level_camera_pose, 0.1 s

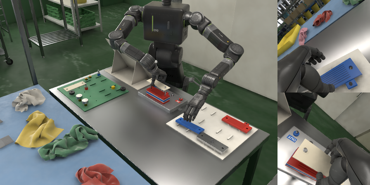R 105 840 1459, -1 100 -3, 76 2 64, 34, tips 15 14 114, 16 80 115, 7 45 62, -10 43 56, -22 42 51. L 268 883 1178, -14 98 -12, 67 19 72, 71, tips 15 -4 124, 21 -90 126, 4 -89 126, -13 -90 122, -27 -88 109. Base. Camera 968, -1 52 85, 100 2 0
R526710615499600497576502564034t500500500i500500500m500500500r500500500l500500500 L567721545486598488567519572071t500500500i500500500m500500500r500500500l500500500 B500500500

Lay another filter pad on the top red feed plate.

R526711615500600497577502564019t500507499i500493499 Lt500501500m500501500l499496498
